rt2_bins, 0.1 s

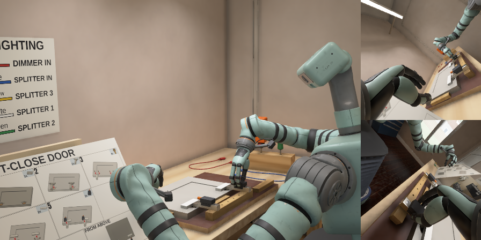R 452 -82 69, 2 3 -100, -1 100 3, 19, tips 12 23 104, 18 55 105, 4 55 104. L 479 307 146, 29 -57 -77, -34 69 -64, 22, tips 13 -22 104, 18 -56 105, 4 -57 106. Base. Camera -233 1136 490, 60 -79 -15, -80 -60 -2

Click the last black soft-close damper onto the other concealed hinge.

0 128 128 130 128 128 128 238 127 117 131 129 134 130 128 131 129 128 128 128 128 128 128 187 128 128 128 128 128 128 128 128 128 128 128 128
